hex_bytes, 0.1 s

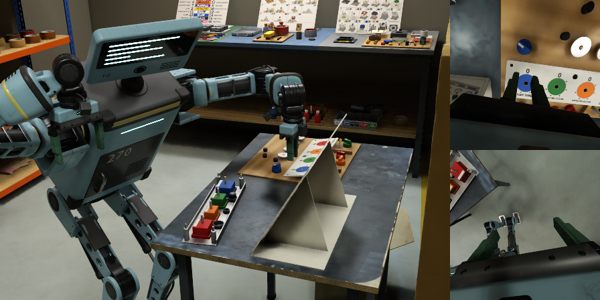R -383 498 1268, 0 100 0, -68 0 -74, 110. L 197 704 1685, 0 100 1, 49 -1 87, 25. Base. Camera 776, -1 37 93, 100 4 0

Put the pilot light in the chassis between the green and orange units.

8008008008008008000007A99267F480A811844C5C800800800
